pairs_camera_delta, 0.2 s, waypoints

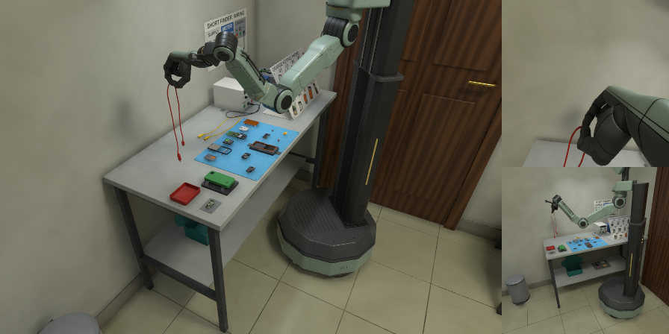R -279 -291 1186, -49 71 51, -62 -70 37, 0, tips 23 47 129, 26 62 131, 8 54 76, -13 52 67. Base. Camera 1668, -1 -81 -59

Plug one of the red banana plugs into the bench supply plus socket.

position x=-28 y=+1 z=+23 rotation rx=+0.8 ry=+3.0 rz=+2.2 thumb thumb_x=+2 thumb_y=+15 thumb_z=-10 index index_x=+3 index_y=-14 index_z=-10 middle middle_x=+0 middle_y=+0 middle_z=+1 ring ring_x=+0 ring_y=+0 ring_z=+0 | base forward=+0 left=+0 turn_left=+0.0
